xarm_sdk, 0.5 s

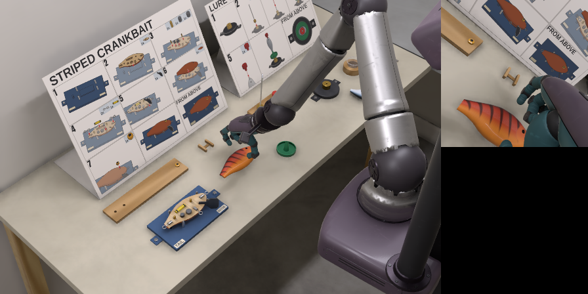R 519 -87 43, -1 0 -100, 100 -9 -1, 37, tips 16 11 113, 15 83 114, 6 43 74, -10 40 66, -22 40 59. Base. Camera -216 1012 1408, 41 -57 -71, -80 -59 1
arm.set_servo_cartesian([518.8, -87.3, 43.1, -179.4, 0.3, 85.1])
arm.set_gripper_position(328)
arm.move_thumb(15.5, 11.1, 112.9)
arm.move_index(15.1, 83.0, 114.2)
arm.move_middle(6.4, 43.4, 73.7)
arm.move_ring(-9.8, 40.1, 65.9)
arm.move_little(-21.6, 39.6, 59.1)
base.move(0.0, 0.0, 0.0)

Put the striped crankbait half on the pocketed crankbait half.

arm.set_servo_cartesian([519.4, -86.0, 3.4, -179.4, 0.3, 85.4])
arm.set_gripper_position(327)
arm.move_thumb(15.5, 11.0, 112.9)
arm.move_index(15.3, 83.2, 114.0)
arm.move_middle(6.5, 43.4, 73.9)
arm.move_little(-21.5, 39.6, 59.2)
base.move(0.2, -0.1, 0.0)
